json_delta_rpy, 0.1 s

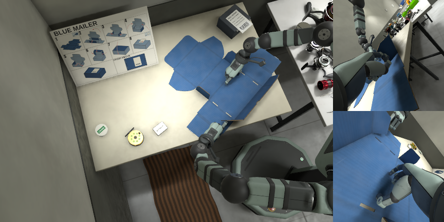R 553 -111 9, -12 2 -99, 22 98 -1, 41, tips 12 2 99, 13 76 99, 5 37 62, -8 34 55. L 469 147 23, 1 -37 -93, -1 93 -37, 0, tips 28 -66 79, 25 -91 102, 5 -34 54, -8 -32 49. Base. Camera 478 509 1291, 18 -22 -96, -80 -60 -1

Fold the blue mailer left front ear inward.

{"right": {"index": {"index_x": 0.0, "index_y": 1.1, "index_z": 0.0}}, "left": {"position": {"x": 4.4, "y": -14.2, "z": 2.4}}}
